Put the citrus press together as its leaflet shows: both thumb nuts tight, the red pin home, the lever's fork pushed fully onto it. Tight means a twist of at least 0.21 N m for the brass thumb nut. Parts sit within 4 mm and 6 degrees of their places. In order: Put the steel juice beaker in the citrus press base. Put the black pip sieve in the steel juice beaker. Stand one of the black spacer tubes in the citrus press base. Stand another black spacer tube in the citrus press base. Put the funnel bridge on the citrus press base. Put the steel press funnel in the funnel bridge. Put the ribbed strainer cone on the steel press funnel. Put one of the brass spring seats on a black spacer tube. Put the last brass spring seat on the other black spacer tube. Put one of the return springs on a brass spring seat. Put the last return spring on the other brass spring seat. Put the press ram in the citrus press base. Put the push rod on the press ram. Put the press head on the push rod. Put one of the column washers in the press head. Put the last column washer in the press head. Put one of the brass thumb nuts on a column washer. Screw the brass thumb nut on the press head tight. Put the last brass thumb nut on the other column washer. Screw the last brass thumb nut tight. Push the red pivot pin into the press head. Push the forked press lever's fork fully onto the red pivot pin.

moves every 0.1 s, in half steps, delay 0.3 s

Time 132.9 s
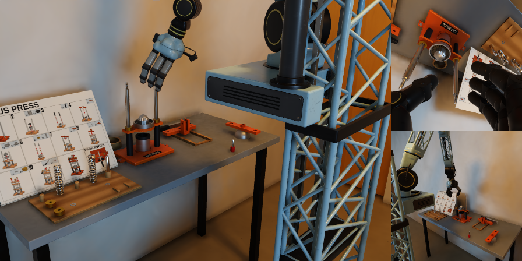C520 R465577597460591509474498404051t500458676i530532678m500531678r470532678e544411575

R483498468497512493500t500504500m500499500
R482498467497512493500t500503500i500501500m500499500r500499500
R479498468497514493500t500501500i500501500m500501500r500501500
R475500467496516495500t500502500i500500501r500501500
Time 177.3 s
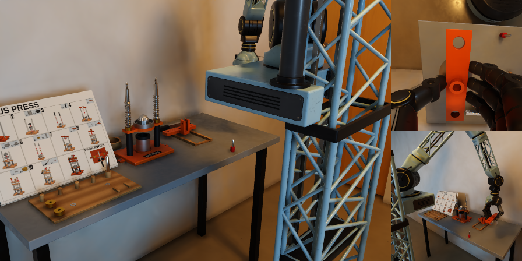C520 R556601670497600498430497429031t500472676i530526678m500526678r470526678e571433611

R459400478497518500500
R444412472497524500500
R430422464499530502500
R418438460500534500500
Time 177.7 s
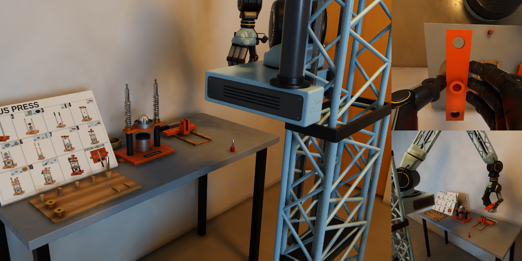C520 R552578668497600498427497432031t500472676i530526678m500526678r470526678e570420596

R411450455498538499500
R406466452497540500500
R403476450499542502500
R403484450499542502500
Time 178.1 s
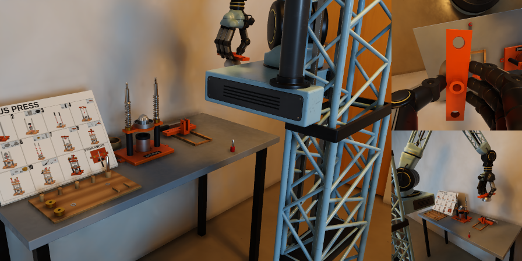C520 R538561661497600499414497449031t500472676i530526678m500526678r470526678e563411581

R400490450499542502500
R400496450499542502500
R402498448499544502500
R403498450499544502500
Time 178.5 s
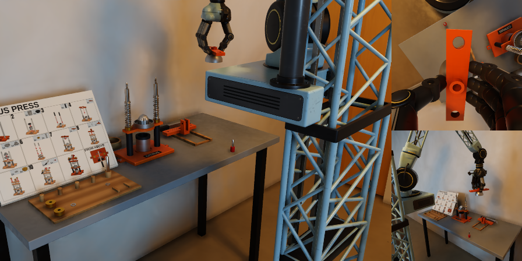C520 R518555650497600500402497478031t500472676i530526678m500526678r470526678e554408572

R402498448499542502500
R400500450499542502500
R400500450499542502500
R402502448499542502500
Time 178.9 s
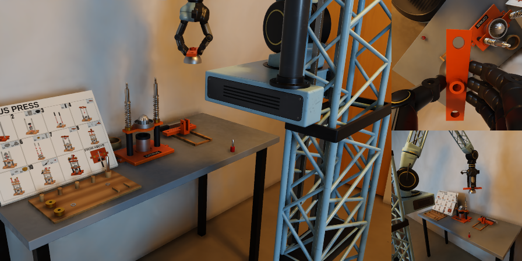C520 R496555640497600501401497511031t500472676i530526678m500526678r470526678e545407568

R402506448499544502500
R403510450499544502500e440514481
R406518452499540502500
R421540460502532501500
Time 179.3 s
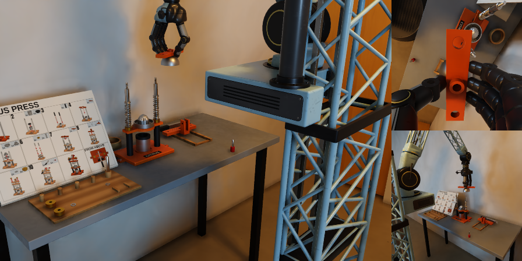C520 R475556629497600501409497541031t500472676i530526678m500526678r470526678e535409564

R442560471502524501500
R469568485499514502500
R492560497
R504534501
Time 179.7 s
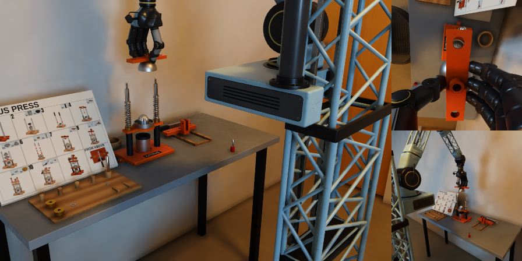C520 R455561619498600503425497566031t500472676i530526678m500526678r470526678e521413562

hold
R500498500502500501500
R500498500
hold
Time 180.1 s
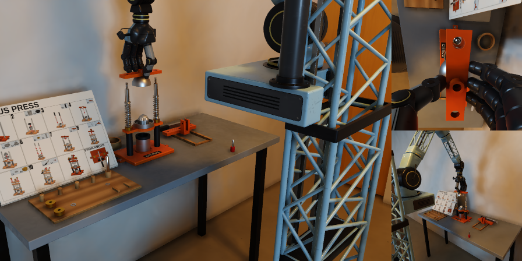C520 R451573617498600502430497571031t500472676i530526678m500526678r470526678e513418566

R502498501
R502508501
R502520501501500498500
R500524500
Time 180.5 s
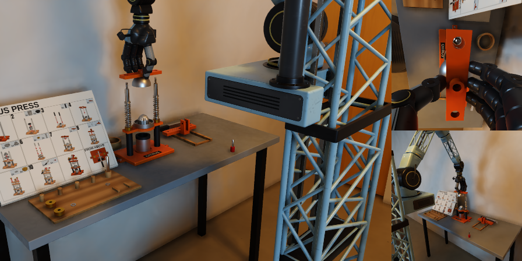C520 R451573617497600503430496571031t500472676i530526678m500526678r470526678e513418565

R500522500
R500520500
R500520500
hold
